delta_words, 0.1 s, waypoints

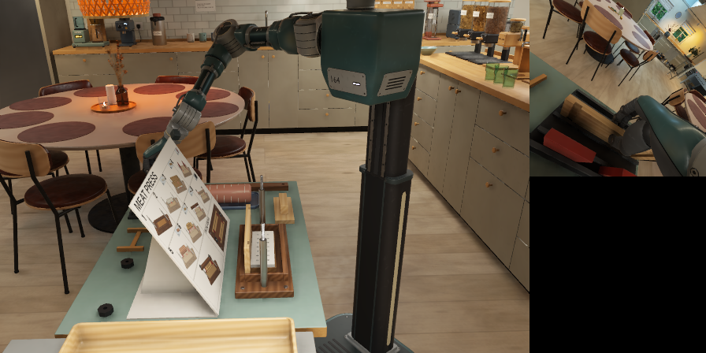R -351 548 1320, 0 100 0, -100 0 -1, 10, tips 15 33 125, 24 58 126, 7 58 126, -10 40 66, -22 39 60. Base. Camera 622, -1 38 92, 100 2 0

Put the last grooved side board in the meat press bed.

R right 0 close 10t501513496i499495498m499494497r500500498l501500498 B500500500
